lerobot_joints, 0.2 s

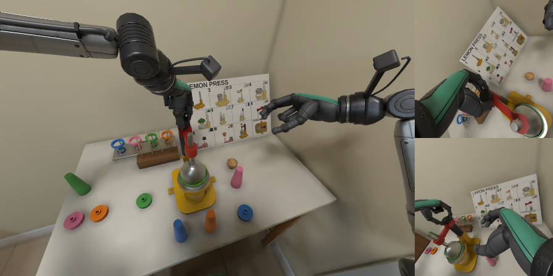R joints 18 38 17 124 85 -80 42, 452 -201 292, -6 83 -56, 100 7 -1, 53, tips 15 13 125, 23 80 125, 6 80 125, -10 40 66, -21 39 59. L joints 133 35 -112 114 82 -61 67, 493 29 276, -1 0 -100, -97 26 1, 28, tips 18 -25 124, 24 -68 125, 6 -68 125, -10 -41 58, -21 -40 53. Torso joints 229. Base. Camera 150 -8 525, 73 -7 -68, -8 -100 1
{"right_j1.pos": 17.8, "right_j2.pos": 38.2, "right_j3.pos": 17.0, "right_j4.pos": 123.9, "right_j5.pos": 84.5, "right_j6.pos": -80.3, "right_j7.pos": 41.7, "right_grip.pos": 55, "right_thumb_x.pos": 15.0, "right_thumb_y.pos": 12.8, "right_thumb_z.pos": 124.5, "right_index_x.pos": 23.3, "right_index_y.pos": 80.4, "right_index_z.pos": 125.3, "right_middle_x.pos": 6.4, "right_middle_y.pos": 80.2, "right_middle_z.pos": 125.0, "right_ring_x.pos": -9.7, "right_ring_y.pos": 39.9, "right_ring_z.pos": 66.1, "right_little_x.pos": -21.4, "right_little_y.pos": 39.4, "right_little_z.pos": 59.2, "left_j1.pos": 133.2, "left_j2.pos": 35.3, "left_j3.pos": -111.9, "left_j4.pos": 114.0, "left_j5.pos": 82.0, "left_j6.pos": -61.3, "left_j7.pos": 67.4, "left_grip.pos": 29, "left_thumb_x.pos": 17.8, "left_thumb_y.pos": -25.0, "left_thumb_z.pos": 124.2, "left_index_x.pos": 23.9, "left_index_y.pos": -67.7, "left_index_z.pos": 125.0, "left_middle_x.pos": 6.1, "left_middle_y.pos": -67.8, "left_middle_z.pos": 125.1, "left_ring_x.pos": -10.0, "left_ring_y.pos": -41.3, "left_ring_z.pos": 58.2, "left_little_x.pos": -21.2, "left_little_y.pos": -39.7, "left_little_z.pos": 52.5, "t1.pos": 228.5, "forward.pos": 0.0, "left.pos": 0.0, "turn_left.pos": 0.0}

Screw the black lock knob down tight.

{"right_j1.pos": 17.9, "right_j2.pos": 38.3, "right_j3.pos": 17.0, "right_j4.pos": 123.9, "right_j5.pos": 84.5, "right_j6.pos": -80.3, "right_j7.pos": 41.8, "right_grip.pos": 55, "right_thumb_x.pos": 15.1, "right_thumb_y.pos": 12.1, "right_thumb_z.pos": 124.5, "right_index_x.pos": 23.3, "right_index_y.pos": 80.6, "right_index_z.pos": 125.3, "right_middle_x.pos": 6.4, "right_middle_y.pos": 80.3, "right_middle_z.pos": 124.9, "right_ring_x.pos": -9.7, "right_ring_y.pos": 39.9, "right_ring_z.pos": 66.2, "right_little_x.pos": -20.9, "right_little_y.pos": 39.6, "right_little_z.pos": 58.4, "left_j1.pos": 128.0, "left_j2.pos": 41.6, "left_j3.pos": -108.8, "left_j4.pos": 111.1, "left_j5.pos": 93.5, "left_j6.pos": -51.6, "left_j7.pos": 31.4, "left_grip.pos": 14, "left_thumb_x.pos": 15.2, "left_thumb_y.pos": -43.9, "left_thumb_z.pos": 119.0, "left_index_x.pos": 22.2, "left_index_y.pos": -57.0, "left_index_z.pos": 122.6, "left_middle_x.pos": 5.8, "left_middle_y.pos": -58.1, "left_middle_z.pos": 121.8, "left_ring_x.pos": -10.0, "left_ring_y.pos": -41.6, "left_ring_z.pos": 57.0, "left_little_x.pos": -21.2, "left_little_y.pos": -40.6, "left_little_z.pos": 51.1, "t1.pos": 228.1, "forward.pos": -0.2, "left.pos": 0.0, "turn_left.pos": 0.0}
